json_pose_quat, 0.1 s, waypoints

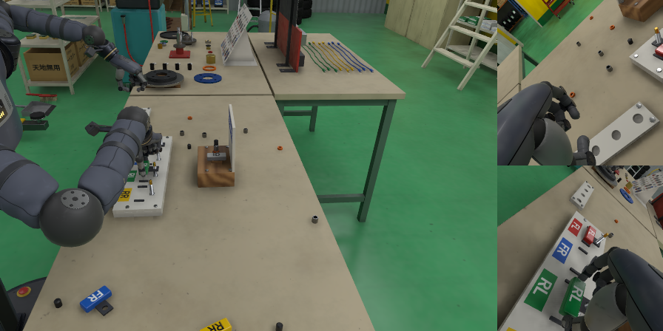R 426 11 61, 2 7 -100, 15 99 7, 34, tips 14 13 124, 15 78 126, 6 45 63, -10 42 56, -22 42 51. L 401 420 123, 5 -2 -100, -96 26 -6, 14, tips 18 -26 106, 18 -67 108, 6 -44 74, -10 -40 66, -21 -39 59. Base. Camera 475 -925 621, 22 82 -52, 97 -24 3
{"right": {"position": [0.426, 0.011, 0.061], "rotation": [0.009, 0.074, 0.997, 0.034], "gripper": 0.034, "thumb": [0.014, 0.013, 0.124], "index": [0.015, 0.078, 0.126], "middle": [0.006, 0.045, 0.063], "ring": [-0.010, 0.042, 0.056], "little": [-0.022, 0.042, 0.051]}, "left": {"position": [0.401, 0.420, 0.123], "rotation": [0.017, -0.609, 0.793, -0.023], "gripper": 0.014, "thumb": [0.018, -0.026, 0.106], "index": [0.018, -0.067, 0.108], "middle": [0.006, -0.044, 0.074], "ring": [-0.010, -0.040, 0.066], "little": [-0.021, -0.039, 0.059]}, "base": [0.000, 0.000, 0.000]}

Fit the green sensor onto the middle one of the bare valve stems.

{"right": {"position": [0.426, 0.011, 0.044], "gripper": 0.019, "thumb": [0.016, 0.028, 0.122], "index": [0.016, 0.064, 0.124], "ring": [-0.011, 0.043, 0.056], "little": [-0.021, 0.041, 0.052]}, "left": {"thumb": [0.018, -0.026, 0.107]}, "base": [0.001, 0.000, 0.000]}
